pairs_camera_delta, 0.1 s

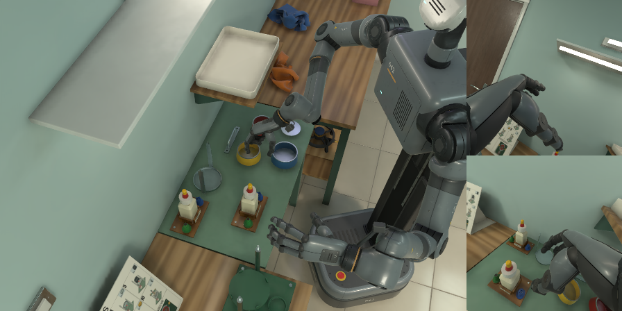R 92 -17 1592, -7 84 54, -96 -20 17, 39, tips 16 8 123, 27 84 125, 6 44 75, -13 40 67. L 147 156 1061, -47 -47 74, 87 -11 49, 96, tips 17 13 122, 29 -106 124, 6 -107 125, -18 -107 121. Base. Camera 1564, -3 -58 -81

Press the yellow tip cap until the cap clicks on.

done
